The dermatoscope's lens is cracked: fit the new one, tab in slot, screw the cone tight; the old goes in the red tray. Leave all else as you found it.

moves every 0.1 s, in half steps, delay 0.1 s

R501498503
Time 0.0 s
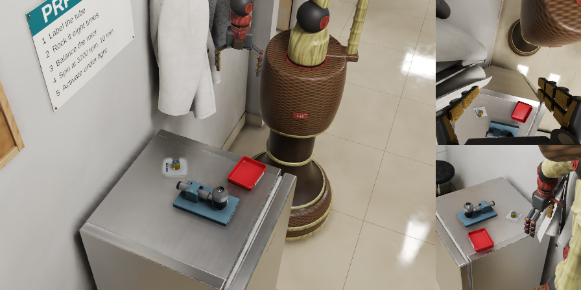C544 R521767624500600500599500487132e586636678

B503500500
B512501500
B523502500
B531503500
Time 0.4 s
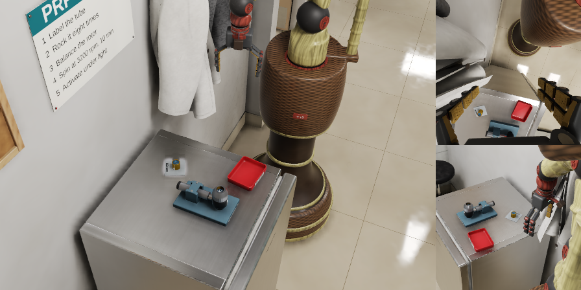C544 R520766622500600499599500487132e586636675

B534504500
B533504501
B527503501
B518502500
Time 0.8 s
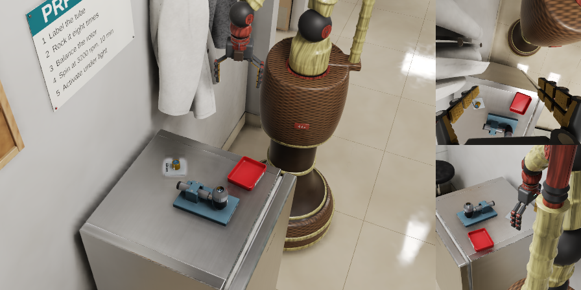C544 R520767606500600500599500488132e585636662

hold
hold
hold
hold
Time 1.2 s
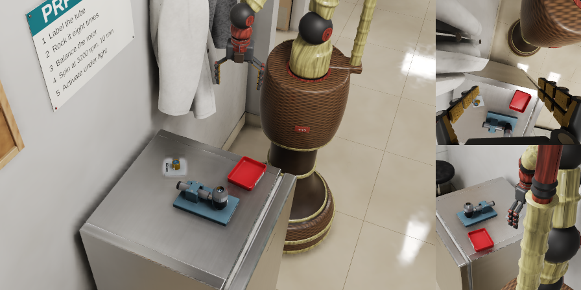C544 R520767605500600500599500487132e586636658

R500498494
hold
hold
hold
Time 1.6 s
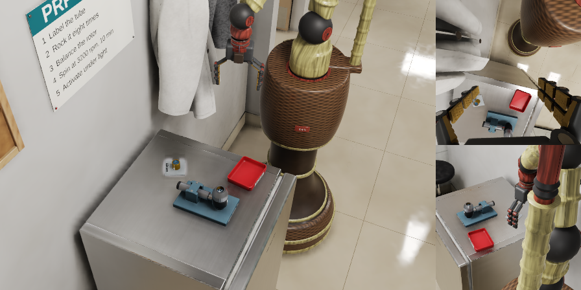C544 R520767604500600500599500488132e586636657

hold
hold
R498500484500510500497
R496504464500522500500
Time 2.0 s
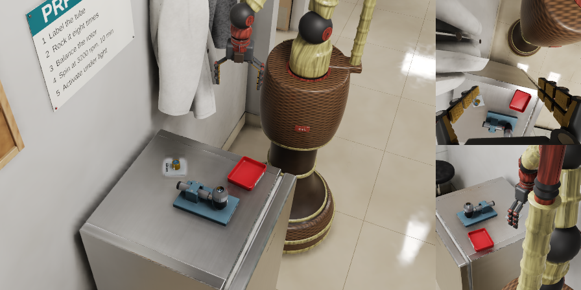C544 R520767604500600500599500487132e586636657

R491508438500536500500
R486508418500548500500
R485510405500556500483
R485512401497560501477
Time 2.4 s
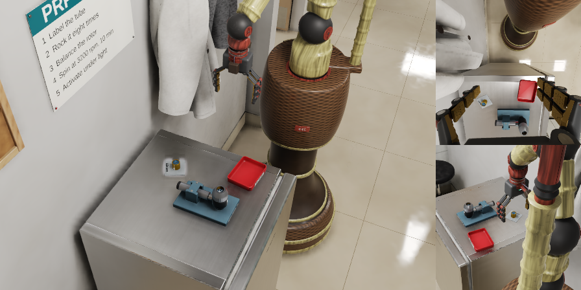C544 R518768592500600501593500463129e579637649

R486512399497562501500
R486510399497562501478
R487510397497562501500
R487512397497562501488
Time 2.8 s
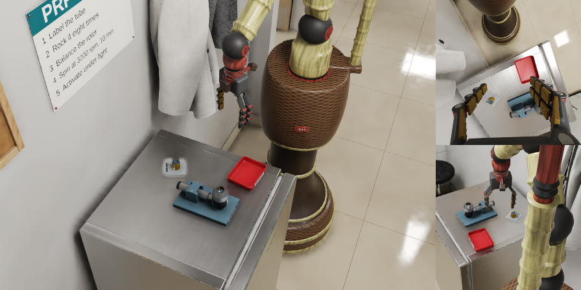C544 R514772567500600501562501422098e570642635

R487512397497562501500
R485512396497560501488
R484512398497560501500
R485514401497560501489
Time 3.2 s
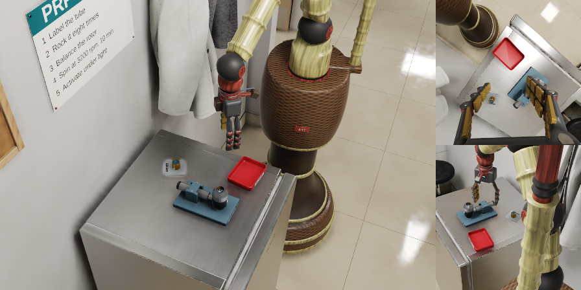C544 R510775544500600501521501402084e563650619

R487516406497558501500
R488518408497556501493
R489526417497550501500
R491530429497544501500
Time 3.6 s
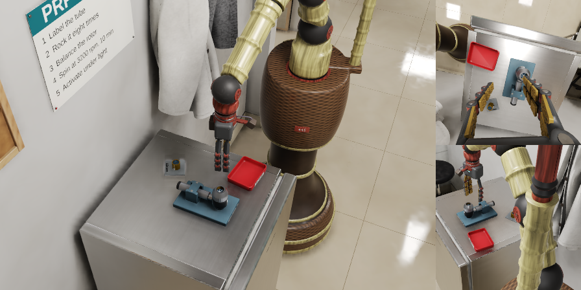C544 R507780523500600501479501402072e557661604

R493528449497532501500
R496518468497520501500
R500506485497510501500
hold
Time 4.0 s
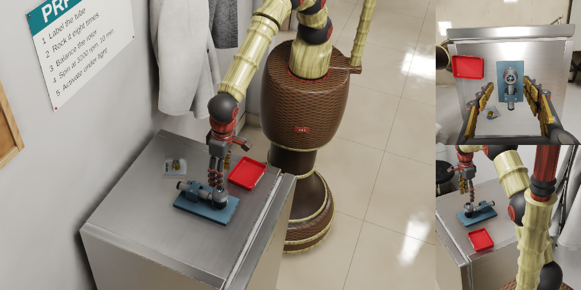C544 R505786513500600501459501409073e554670595

hold
R501498503
hold
hold
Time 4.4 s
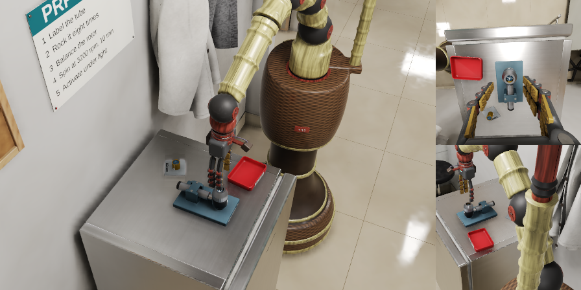C544 R505786513500600500458500409072e554670594

R503494503
hold
hold
hold
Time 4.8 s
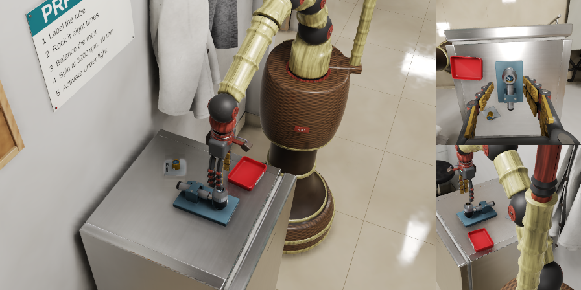C544 R505786513500600500458500409072e554670595

hold
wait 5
R504494502
hold
hold
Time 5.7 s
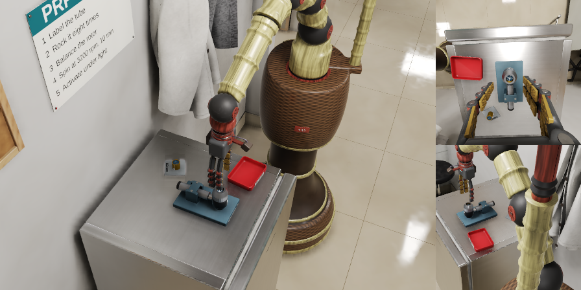C544 R505786513500600500458500409073e554670595

R503496503
hold
R503498503
R502510501
R502524501
R500540500
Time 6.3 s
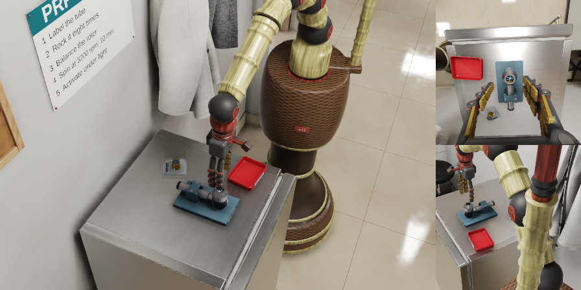C544 R506786513500600500458500409072e554670594

R500548500
R500546500
R502538501
R502530501
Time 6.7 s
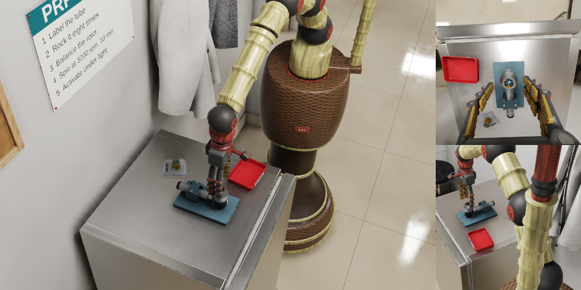C544 R505795512500600500458501409072e552675591

R503528503
R503526503
R503522503
R504512502
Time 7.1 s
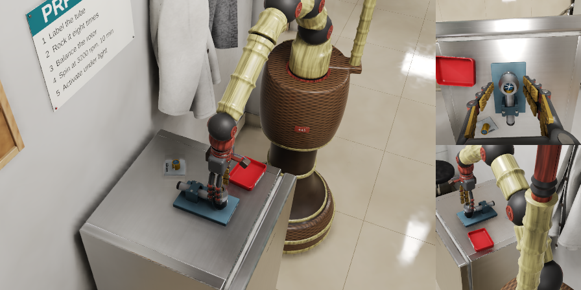C544 R505804512500600500458500409072e551678589

hold
hold
R501494503500500500467
hold
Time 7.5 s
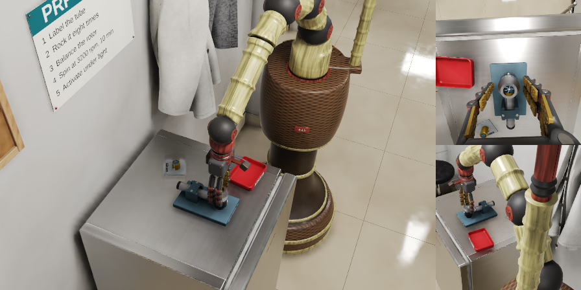C544 R505806512500600500458500409073e550679589

hold
hold
hold
hold
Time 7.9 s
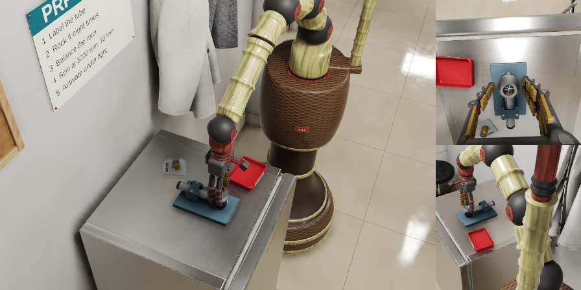C544 R505806512500600500458501409066e550680589

hold
hold
hold
hold
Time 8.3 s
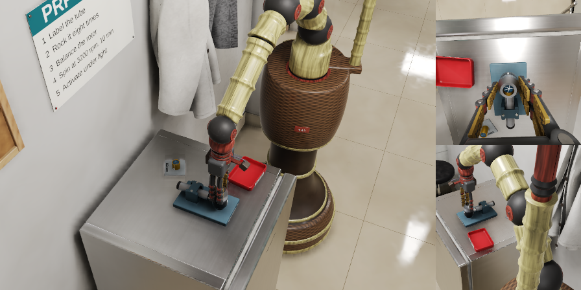C544 R505806512500600500458500409050e550679589

hold
hold
R503496503500456500500
R503496503500412500500
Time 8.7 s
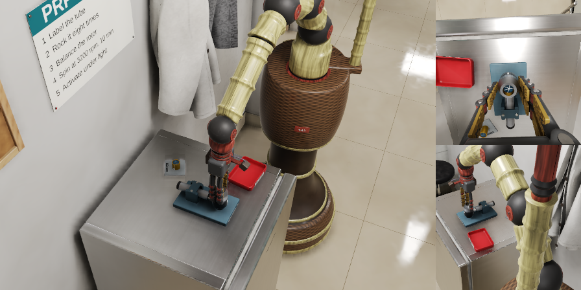C544 R505806512500600500459500409050e550679589

R503496503500396500500
R504496502498394499500
R504496502498392499500
R504496502498394499500
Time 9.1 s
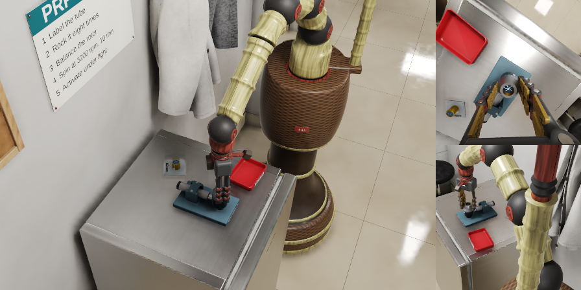C544 R505806512500600501528501404050e550679589

R504496502498394499500
R504496500498392499500
R504496500499392497500
R504496500499394497500
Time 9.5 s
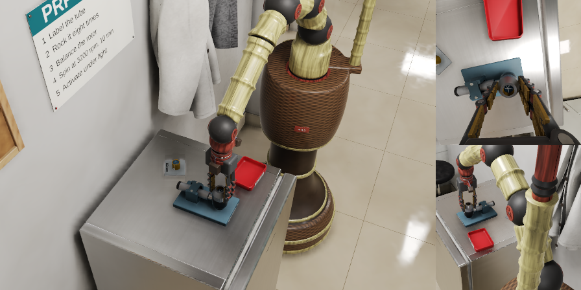C544 R505806513499600500588501452050e551679589

R504496500499394497500
R504496500499394497500
R506496500499392497500
R506496500499392497500
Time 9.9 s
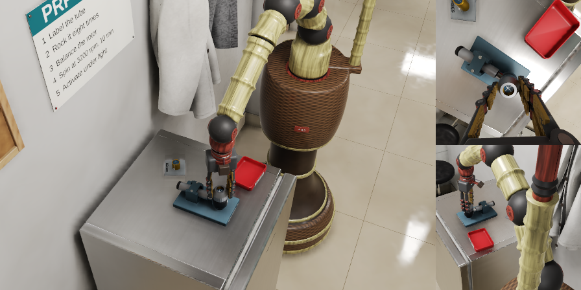C544 R504805513499600500596501529050e551679589

R506496500501394498500
R508496501501394498500
R508496501502392496500
R508496501502392496500
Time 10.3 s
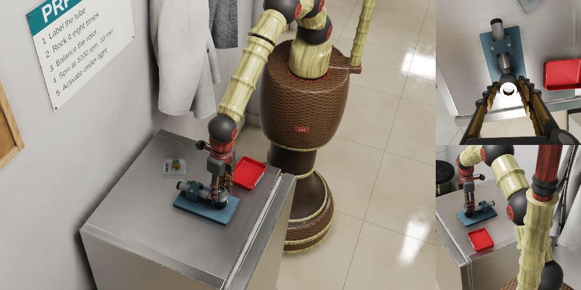C544 R504805512499600499546501589050e551679589

R507496503501394498500
R507496503501394498500
R507496503501394498500
R507496503501400498511
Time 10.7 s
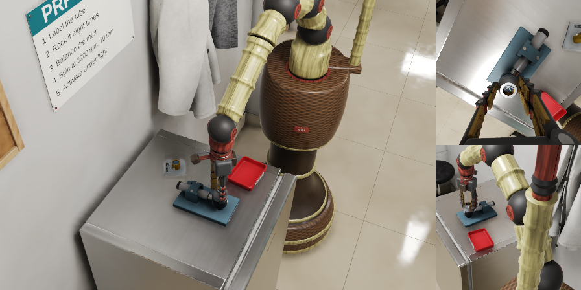C544 R504805512499600499479500598050e551679589

R507496503501436498500
hold
hold
hold
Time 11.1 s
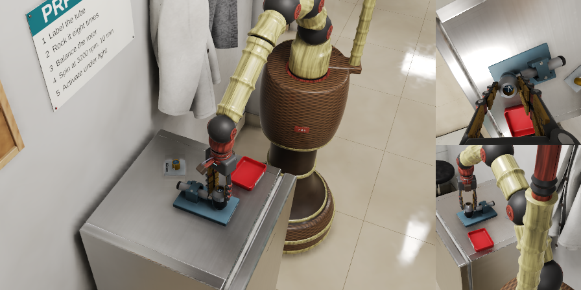C544 R505805512500600500429500570050e551679589

hold
hold
R499498502500500500500
hold
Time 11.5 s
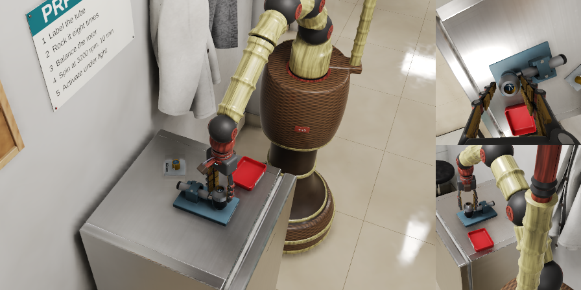C544 R505805512500600500429500570061e550679589

hold
hold
R503496503500546500500
R503496503500592500500
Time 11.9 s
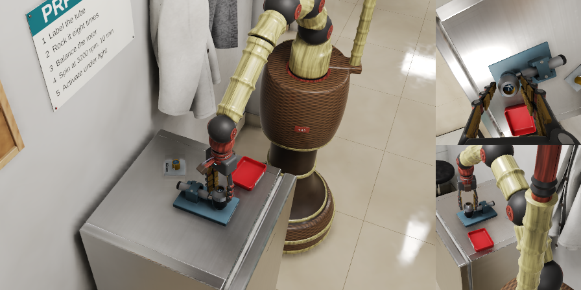C544 R505805512500600500431500573061e550679589

R502496501502610501500
R502496501502612501500
R502498501499612502500
R503496503499612502500
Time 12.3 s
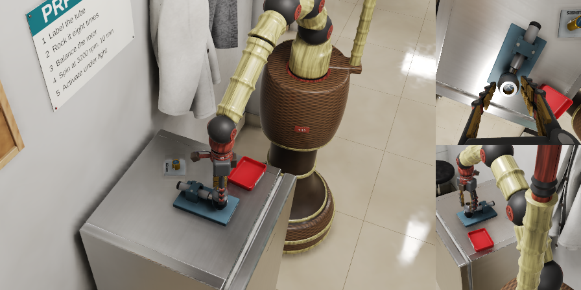C544 R505805512500600500506500600061e550680589

R503496503500610500500
R502496501500610500500
R502496501502612501500
R501496503502612501500
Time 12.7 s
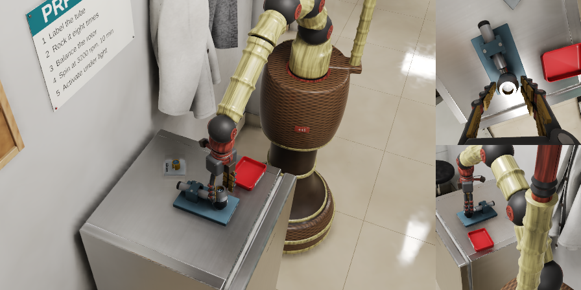C544 R505805512500600500577500564061e550680589

R503496503500612500500
R503496503500612500500
R503496503500610500500
R502496501499610502500
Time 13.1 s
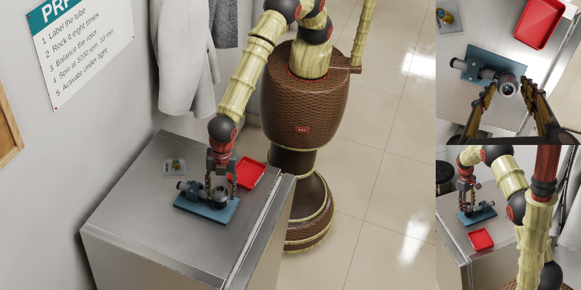C544 R505805512500600500599500486061e550680589

R502496501502612501500
R504496502500612500500
R503496503500610500500
R503496503500610500500
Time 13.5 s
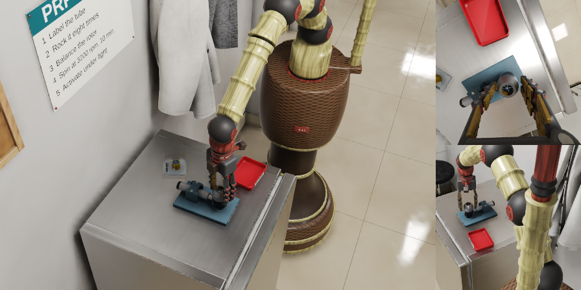C544 R505805512500600500565500424061e551680589

R501496503500612500500
R501496503502612501500
R502496501502612501500
R504496502499610502500
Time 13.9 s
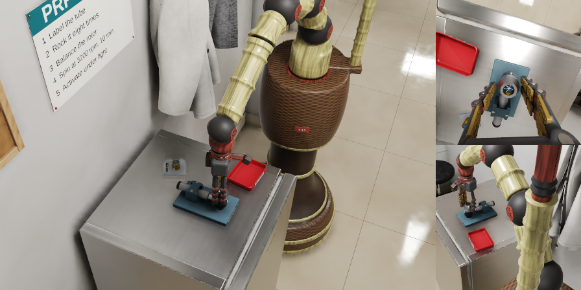C544 R505805512500600501478501402061e550680589

R504496502499610502500
R503496503500612500500
R501496503500612500500
R501496503500612500500
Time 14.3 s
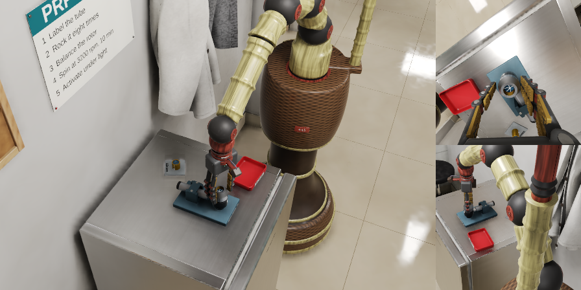C544 R505805512500600500413500450061e550680589

R502496501499610502500
R504496502499604502500
R504496502500566500500
R504496502500524500500
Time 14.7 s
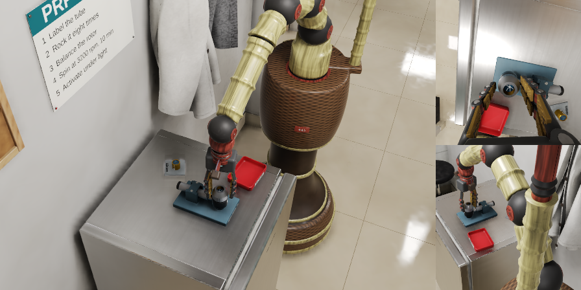C544 R505805512500600500403500525061e551680589

R501496503
R501496503500498500479
hold
hold
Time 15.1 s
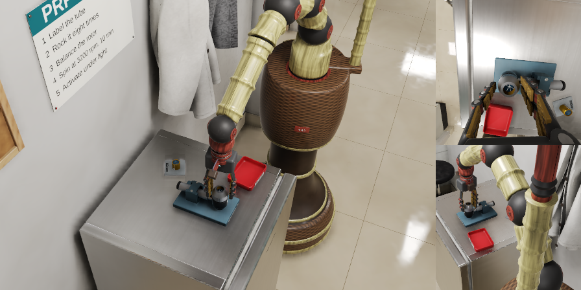C544 R505805512500600500404500528061e550680589

R504496502
hold
hold
hold
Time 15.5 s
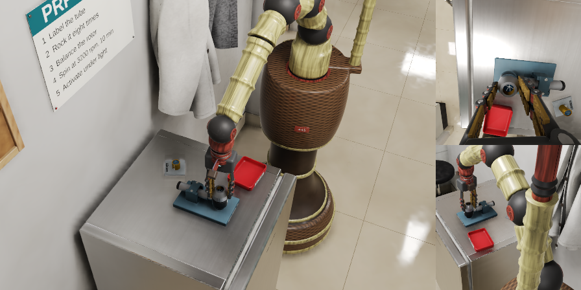C544 R505805512500600500404500528050e550680589

hold
R504496502500494500500
R504496502500458500500
R504496502500418500500
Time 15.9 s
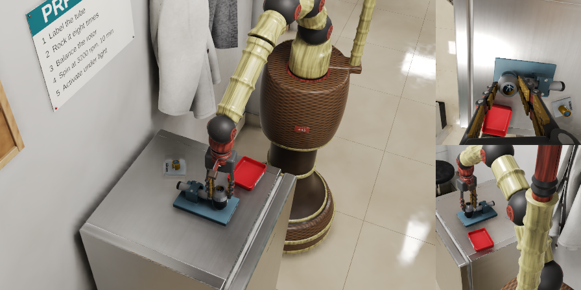C544 R505805512500600500403500523050e550680589

R504496502500400500500
R504496502500396500500
R504496502498396499500
R506496502498396499500
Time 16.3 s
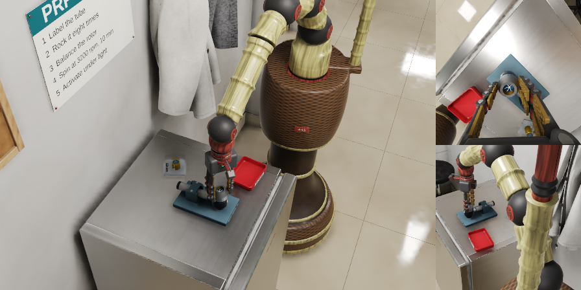C544 R505805512500600500412500453050e551680589

R506496500500394500500
R506496500500394500500
R506496500499396497500
R506496502499396497500
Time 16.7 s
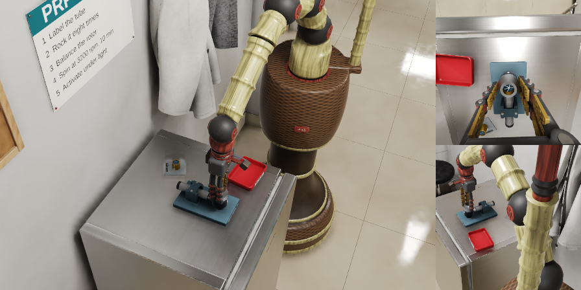C544 R505805512499600500460500408050e551680589

R506496502501396498500
R506496502500394500500
R506496502501394498500
R506496502501396498500
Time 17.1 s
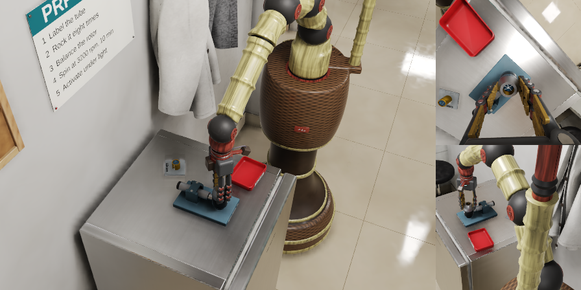C544 R504805512499600500544500410050e551680590

R507496503501396498500
R507496503501396498500
R507496503501394498500
R507496503501394498500
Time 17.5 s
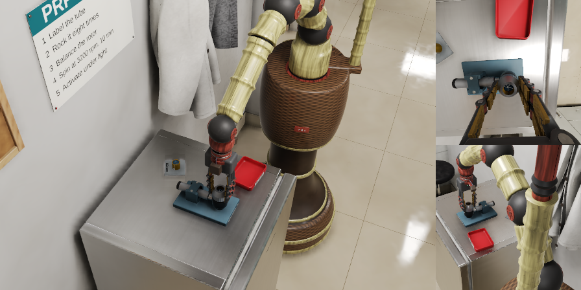C544 R504805512499600500594501466050e551680590

R507496503501396498500
R507496503501396498500
R506496502501396498500
R505496504501396498500
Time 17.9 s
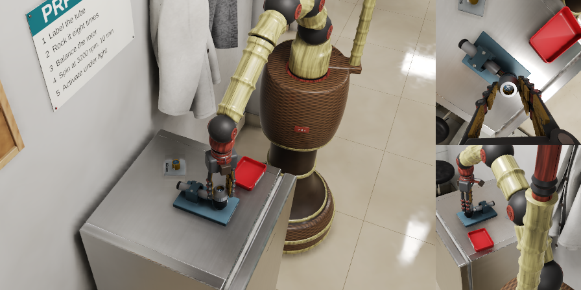C544 R505805512499600500595501532050e551679590

R505496504501394498500
R505496504501394498500
R505496504501396498500
R505496504501402498511
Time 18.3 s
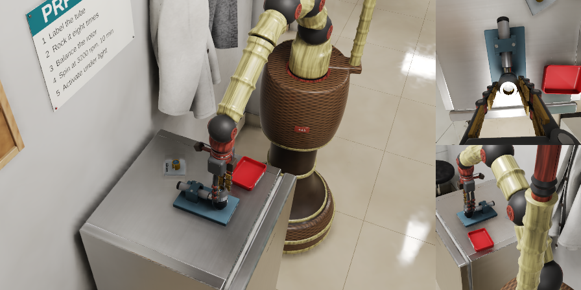C544 R505805512500600499546501589050e551679590

R505496504501438498500
hold
R505496504502496501500
R502496501
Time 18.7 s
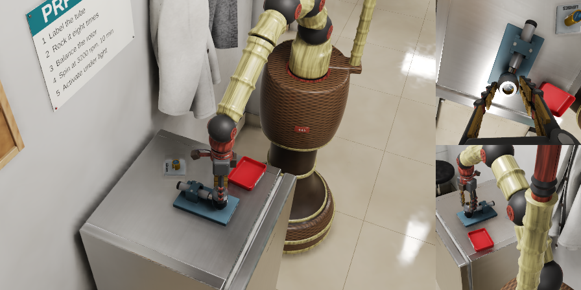C544 R505805512500600500501500600059e551679590

hold
hold
hold
hold
R503496503500542500500
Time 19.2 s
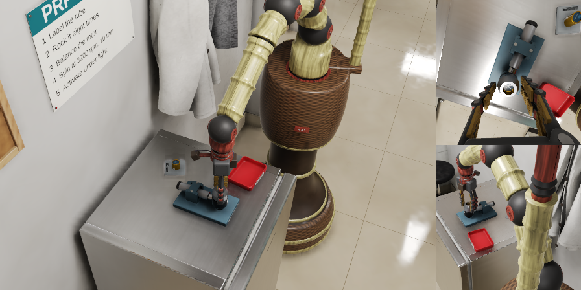C544 R505805512500600500501500600061e551680589

R503496503500586500500
R502496501500602500500
R502496501500602500500
R501496503499604502500
